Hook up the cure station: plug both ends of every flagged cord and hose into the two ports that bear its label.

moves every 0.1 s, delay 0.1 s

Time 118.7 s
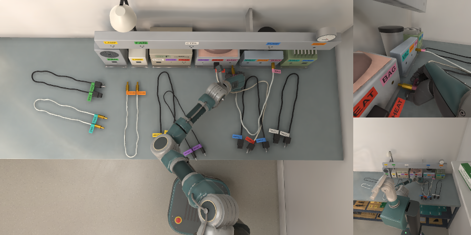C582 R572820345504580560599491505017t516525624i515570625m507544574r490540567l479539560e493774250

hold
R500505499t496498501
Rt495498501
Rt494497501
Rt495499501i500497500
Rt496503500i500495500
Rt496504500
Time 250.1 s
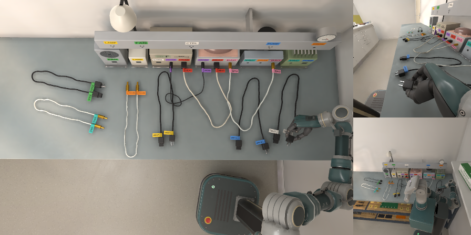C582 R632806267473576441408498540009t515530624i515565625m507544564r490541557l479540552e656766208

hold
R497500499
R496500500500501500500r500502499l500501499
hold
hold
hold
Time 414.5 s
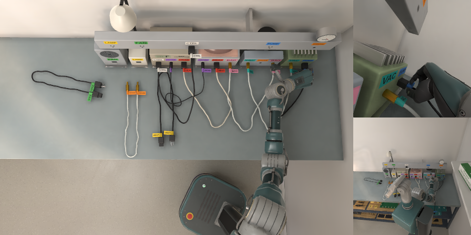C582 R653811345548574547579440514008t515531624i515564626m507545564r490542558l479541552e604789235

Rt500498501m500498505l500499505
R497495495500499501500t500497500i500501500m500498505r500500504
R492487488501499503500m500500503r500500502
R491482482504497506500m500500502r500500502l501500502
R492482479506495510500m500500502
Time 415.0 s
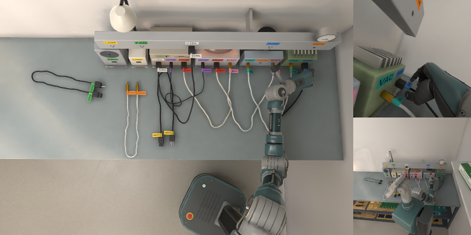C582 R651807342545575549580442514016t515525624i515569626m507543571r490541564l478539558e604790232

R495484479506495513500
R497486482506496514500m500500502r500499501e507503482
R500488487505497515500t500495500i500505500
R502490490503497516500t500489500i500511500m499501502
R502491492502498517500t500486500i500514500
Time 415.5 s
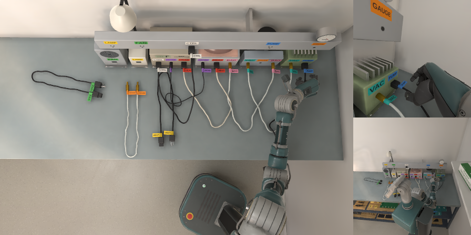C582 R649800334521578559591463516020t515522624i515571626m507543573r490540566l479539559e607793220

R502490492502498517500
R501490493502499516500
R501490493502499516500
R501492494502499514500
R501494495502500511500
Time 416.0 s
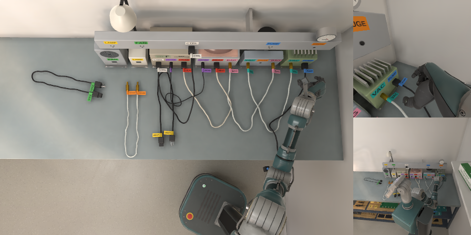C582 R649796331495578562598492518039t515510624i515584626m506544575r490540566l479539559e609792219

R501496496501500507500
hold
R499499499500500501500
hold
hold
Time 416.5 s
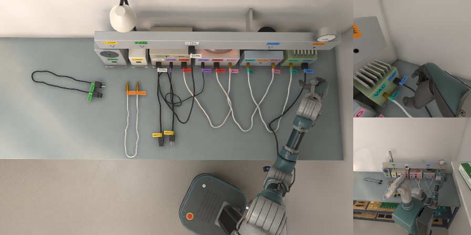C582 R649794330488576564598500518039t515510624i515584626m506544575r490540566l479539559e609792220

B502502500
B506505498
B512510495
B518516492
B524521490
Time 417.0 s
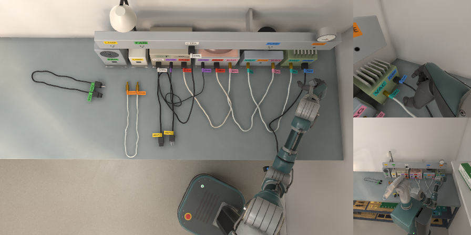C582 R647794328489576564599500517039t515510624i515584626m506544575r490540566l479539559e607792219

B529526488
B535530485
B539534483
B544537482
B547540481
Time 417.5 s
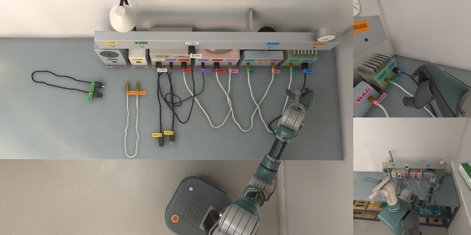C582 R631794316493576564599500511039t515510624i515584626m506544575r490540566l479539559e583792209

B550543479
B552545478
B553546477
B554546477
B555546477
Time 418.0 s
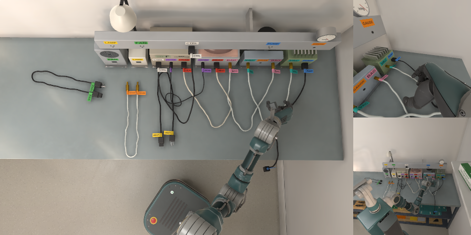C582 R610794302498576565600500503039t515510624i515584626m506544575r490540566l479539559e558792200

B554546478
B553545478
B550543479
B548540480
B544538481
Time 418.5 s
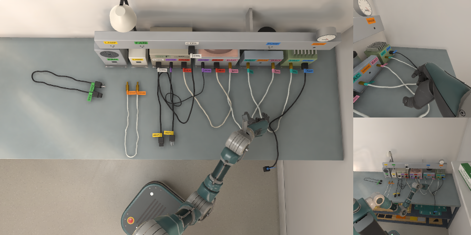C582 R586794289503576564600500495039t515510624i515584626m506544575r490540566l479539559e526792192

B540535482
B536531485
B531526487
B525522489
B519517492
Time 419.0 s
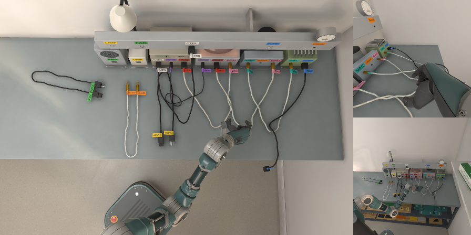C582 R569794282507576564599500489039t515510624i515584626m506544575r490540566l479539559e501792188

B513512495
B507506497
hold
hold
hold
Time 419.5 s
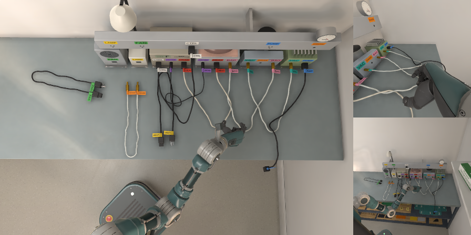C582 R564794280508576564599500488039t515510624i515584626m506544575r490540566l479539559e494792187

hold
hold
hold
hold
hold
Rt500499500i500501500
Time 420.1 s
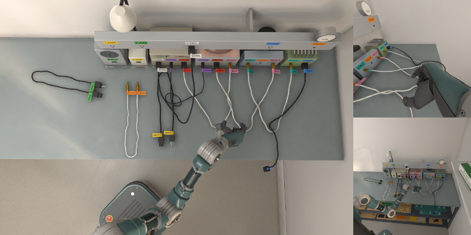C582 R565794280508576564599500488039t515510624i515584626m506544575r490540566l479539559e494792187

Rt500495501i499506501
Rt500488501i500514500
Rt500482499i500518498
Rt501483498i501515497
hold
Rt500495499
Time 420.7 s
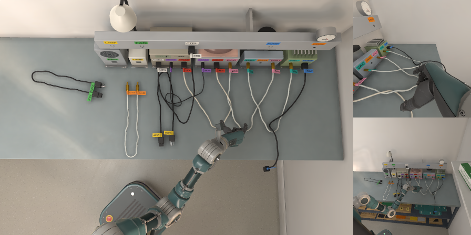C582 R565794280508576564599500488068t515490624i515603624m506544575r490540566l479539559e494792187

hold
hold
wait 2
R485501503499500500500t500504501i500489502
R470502507498500500500t500510501i500483499
R457503511496499500500t500512501i500483495
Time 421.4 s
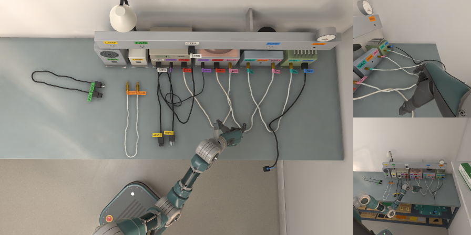C582 R561795281507577563599500488067t515490624i515600625m506544575r490540566l479539559e493793187

R451502513495499501500t500512500i500487488e485506509
R448502513495499501500t500511495i501488485e484506510
R447501513495499501500t500512488i501489489e483505512
R446499514495499501500t501512483i501490494e483504514
R447498514496499500500t501509486i501493498e484503516
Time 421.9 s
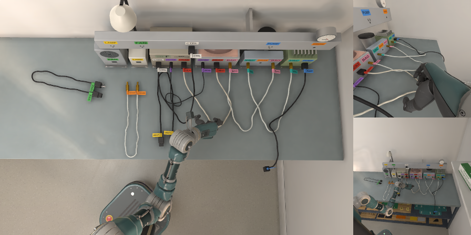C582 R534796287506582556599500489034t516510617i516576608m506544575r490540566l479539559e484796191

R448498513496499500500t501510493e484503518
R447498513495499501500t499502500m500500499e483501520
R447498514495499501500t500507499i501492498m501500497r500501498l500500498e482499521
R448499514495499501500t500503499i499499500m501500500r500501500l500500501e481498521
R448500513495499501500t501504499i500501501m500500501r500500501l500500501e480498521
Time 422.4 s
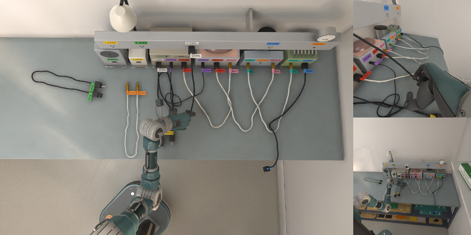C582 R506795295505587549600500490019t516521607i518567607m506544573r490540565l479539559e474798200

R448501512495499501500t500500499i499502501l500500501e479498521
R448503513495499501500t501501500i500501501e477497520
R448505513495499501500t500501500e466497519
R448508512496499501500i500501500e452498516
R448510512496499501500e454496513
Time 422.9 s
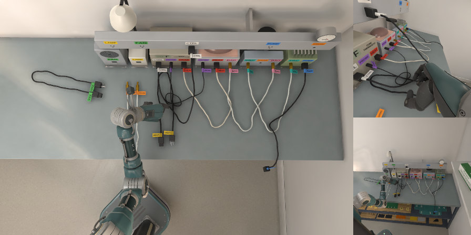C582 R478798302504591541600500492017t517524606i517569608m506544574r490540566l479539560e460796211

R449513512495499500500
R452516512495499500500
R454520511496499501500
R456522510497499501500
R464521508497499501500
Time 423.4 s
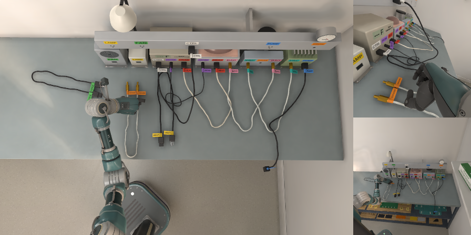C582 R451807308503594533600500493017t517524607i517570608m506544574r490540566l479539560e440793217

R474518505
R488510502499500500500
hold
hold
R500499498
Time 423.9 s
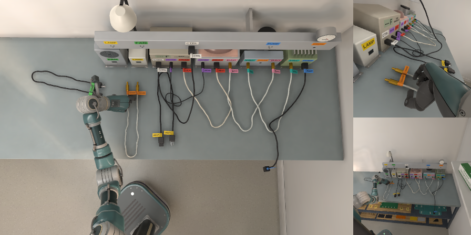C582 R442813311503595531600499493017t517524607i517570608m506544574r490540566l479539560e434791219

hold
hold
R501499498
hold
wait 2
R501499508500495500500t500499500i500501500
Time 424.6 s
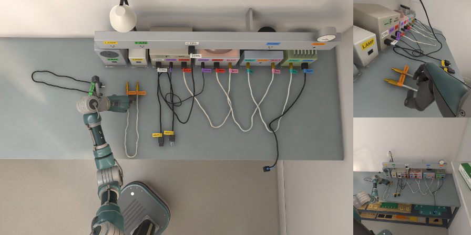C582 R442813310502595531600500493017t517524607i517570608m506544574r490540566l479539560e434791218

R501502517500491500500
R501514524500492498500
R500526526500494496500
R499528520501497496500
R500522511
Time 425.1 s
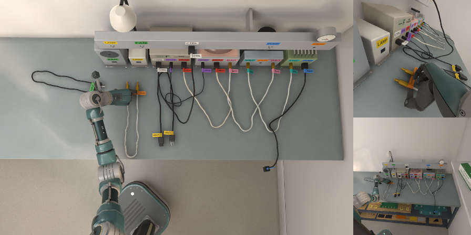C582 R442819320502595530600497505019t517523607i517571608m506544574r490540566l479539560e435788223

R500512503
hold
R500503499
hold
hold
